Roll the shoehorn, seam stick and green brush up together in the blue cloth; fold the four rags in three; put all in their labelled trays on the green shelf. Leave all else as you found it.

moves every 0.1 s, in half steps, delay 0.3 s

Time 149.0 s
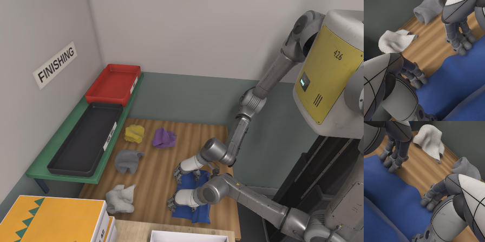C541 R518711389502600500400502492057t513514634i525587635m507587635r489587632e596643459 L513712357502600500597498476060t512487634i525411635m506411635r489410631e610646306

R507502501t499494499i500508499m500508500r500506500 L508502499t499505500i500492500m500491500r500495500
R507502501t499494500i500505500 L510502497498500499500t499506500i500495500m500491500r500494500
R509502502t500497500i500499500m499505500r500502500 Lt500502500i500501500m500494500r500499500
R509502502t499495500i500500501m499506500r500503500 L507502498t499504500i500499500m499494501r500497500
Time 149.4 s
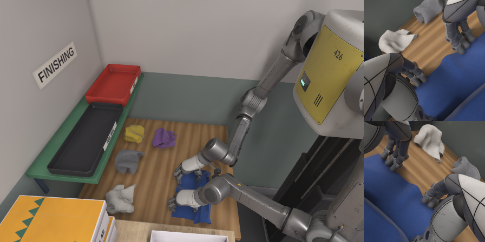C541 R519711389502600500400502492066t512511634i525593635m507594635r489591632e597643459 L514711357502600500597498476069t512491634i525406635m506406635r489407631e611646306

R507502501t499491499i500504500m499509500r500506500 L510502497t499509499i500496500m499490500r500494500
R507502501t498490499m500508500 L510502497t498511499i500495500m499489500e501498493
R506500502i500504499 L507504498t499507499e498498493
R504500501i500501500 L504502498
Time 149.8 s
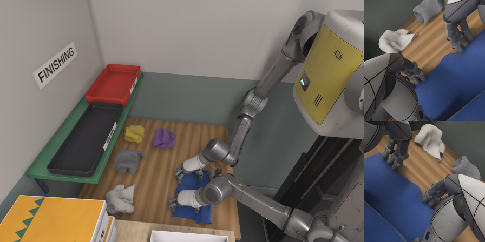C541 R520711389502600500400502492075t511507634i525597635m506600635r489597632e598644460 L515711356502600500597498476077t511494634i525401635m506400635r489402631e612646306

hold
Rm500501501 Lm500497500
R502502501t500498500m500500501 Lm500498501
Rt500499500 Lm501499501
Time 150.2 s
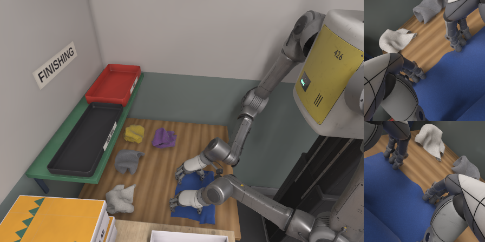C541 R521711389502600500400502493088t510499634i525602635m506605635r489602632e599644460 L516711356502600500597498476091t510502634i525397635m506393635r488396631e613646305

Rm501499501 Lm501500501
Rt500505500i500497500m500499500r500498500
Rt500510501i500495501m500497500r500495500 Lm500501500
Rt500515501i500492501m500495500 Lt500502500
Rt500509500i500495500r500496500 Lt500501500m500502500
Rt499502500r500497500 Lt500499500
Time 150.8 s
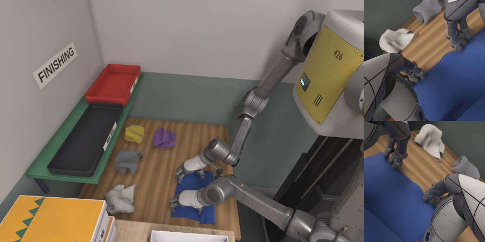C541 R521711389502600500400502493084t511502634i525600635m506604635r489601632e599644460 L516711356502600500597498477091t510503633i525397635m507393636r488396631e613646305

Rt498488499i500507499m500500501r500505500 Lt500497500i500501500m500501500r500501500
Ri500509499 Lt500492501i500504500m500502500r500504500
Lt500488502i500507501m500504501r500505500
Ri500501500 Lt500492501i500505501r500505500
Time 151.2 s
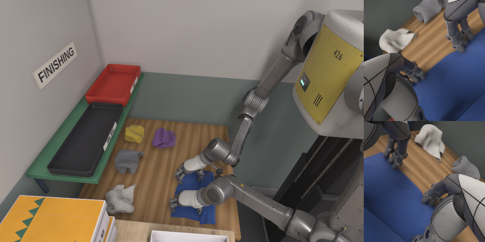C541 R521711389502600500400502492071t512511635i525595636m506601635r489596632e599644460 L516711356502600500597498476092t510503633i525397635m507394635r488396631e613646305

Lt499505499i500496499m500503500r500496500
Li500493499m500502500
Rm501500500
Li500498500
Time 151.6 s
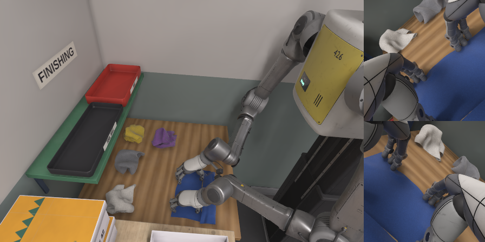C541 R521711389502600500400502492085t510501634i525603635m506602635r489602632e599644460 L516711356502600500597498476078t511493635i525402636m507395635r489401631e613646305

Li500501500
Lm500502501
hold
hold
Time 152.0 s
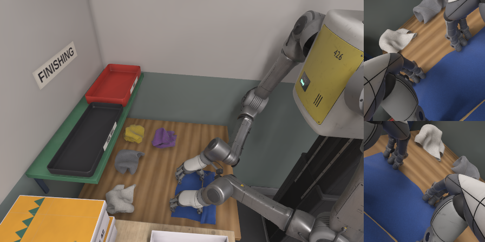C541 R521711389502600500400502492085t510501634i525602635m507602635r489602632e599644460 L516712356502600500597498476089t510501634i525395635m507396635r488396631e613646305

hold
hold
Rm500500501
Lm499502501
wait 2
Lm500503500
Rm499500500 L503504500
hold
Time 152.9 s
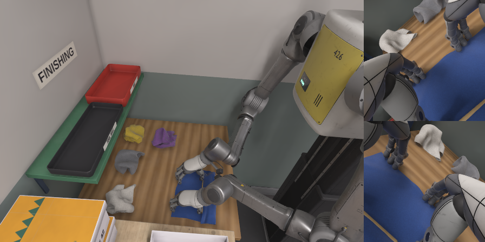C541 R521711389502600500400502493085t510501634i525602635m507602635r489602632e599644460 L516711356502600500597498476089t510501634i525396635m506396636r488396631e613646305

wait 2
R499498502t500501500i500499500r500498500e489496504 L500498500t501496500i500504500m500504500r500504500
R496492502t500509501i500494501m500497500r500494500 L497492500i500503500m500502500r500507500
R496480502t501518501i500490501m500495500 L497480500t500489501i500507501m500503500r500507500
R500466500t501523500i499487501m500493500r500495500 L500468500t500498500i500503500m500502500r500501500
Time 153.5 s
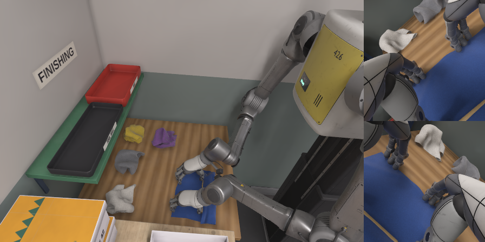C541 R521711389502600500400502492085t510501634i525602635m506602635r489602632e599644460 L516711356502600500597498476088t510501634i525397635m506397635r488396631e613646305

R504460501t500519498i499489500m500493500r500496500 L506462499t501497500i500505500m500506500r500502500
R507462501500500503500t499491499i500503499m501499500r500499500 L508464499500500503500t500498500i500506500m500508500r500505500
R516474500500500510500t498488500i501504499m501498500r500496500 L517472501503500510500t501496500i500505500m500510500r500505500
R528484497499500517500t499492500i501500499m500495500r500496500 L530482501505500517500t501496500i500504500m500505500r500505500
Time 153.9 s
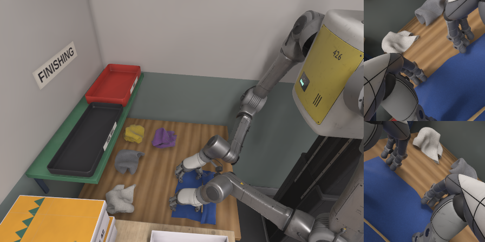C541 R520708389503600500400503492061t513517635i524592636m506597635r489596632e597643461 L516708356503600499597497476075t511493634i525403636m506400635r488402631e613645304

R548488494498500522500m500495500r500496500e548508513 L550490501505500519500t501497500i500504500m500504500r500505500
R562490493497500523500t500501500i500499500m500499500r500497500e557508515 L566492501505500522500t501496500i500504500
R570494492497500523500t501509499i500495500m500498500e564508512 L576492501505500522500t500495500
R573496491498500522500t500501500i500499500e567506509 L580494502505500522500t501486499i500507499m500505499r500501500
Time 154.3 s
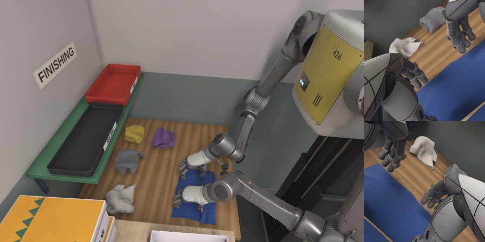C541 R524702389494600500400494492061t512513634i525590635m506591635r489591632e602644463 L520702356495600502597506477064t512490634i525409636m506410635r489408631e619645303

R571496490498500522500t500503500i500497500e562504508 L576496501505500522500t500499500i500501500m501500500
R565498492500500523500t499496500i500501500 L568498500504500524500i500498500m500499500e603472538
R551500494499500524500 L553500501506500525500e585474544
R531502496498500519500 L532502502506500518500
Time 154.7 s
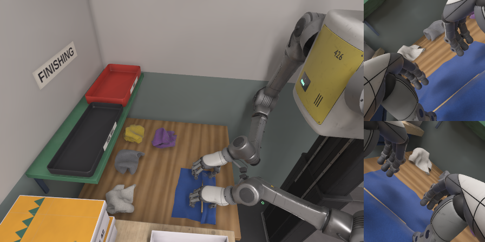C541 R537700387478598498403478493054t513518634i525587635m506588635r489589632e614645466 L534700356479598505595521477049t514480634i525416635m506415635r489411631e640642305

L514502501504500508500t500501500
R503502500 L503502500
hold
R501500498
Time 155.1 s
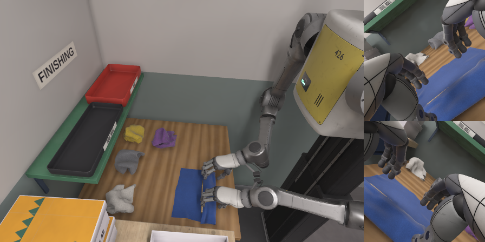C541 R545699386465594498407465493057t513515634i525587635m506588635r489589632e623645467 L542700356466594508591535478057t513485634i525412635m506412635r489412631e658637313

hold
R503502500 L503502500
R504512498 L504512501500500503500
R505522497500500503500 L507520501
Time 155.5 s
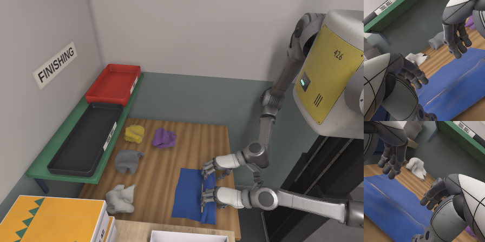C541 R545700386464593498407464493057t513514634i525587635m506588635r489589632e624645467 L543700356465593509591536478057t513486634i525412635m506412635r489412631e659637315

R505524497499498504500 L507522501
R504522498 L506522499499500502500
R501520498 L503520500
R501518498 L502518501
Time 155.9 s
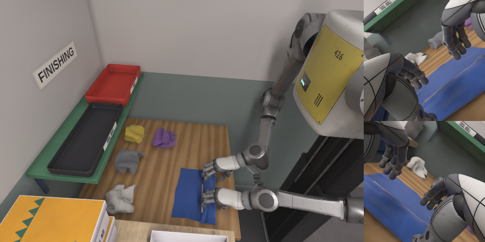C541 R546703386463593498407463493057t513514634i525587635m506588635r489589632e624646466 L543703356464593509590537478057t513486634i525412635m506412635r489412631e660637319

R502514501 L502514501
R502508501 L502510501
hold
R500500500
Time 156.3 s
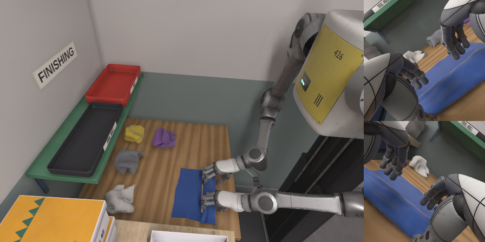C541 R546707385463593497408462493057t513514634i525587635m506588635r489589632e623646465 L544707356464593508590537478057t513486634i525412635m506412635r489412631e661637325

R498500499 L498498499
R497500500 L496498499
R494500501 L494500501
R492498501 L492500501
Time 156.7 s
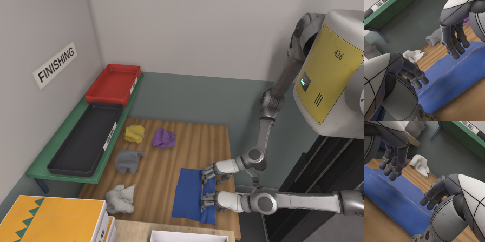C541 R546708385463593497408463493057t513514634i525587635m506588635r489589632e623646465 L544708357464593508590537478057t513486634i525412635m506412635r489412631e660637328

R487498500 L489498501
R484498500 L484498500
R482500501 L482500501
R484498500 L484500500
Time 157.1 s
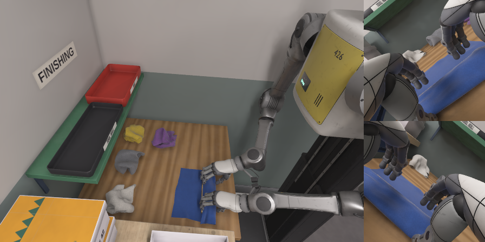C541 R545708386463593497408463493057t513514634i525587635m506588635r489589632e622646465 L542708357464593508590537478057t513486634i525412635m506412635r489412631e659638327

R492498501 L492498501
hold
hold
hold
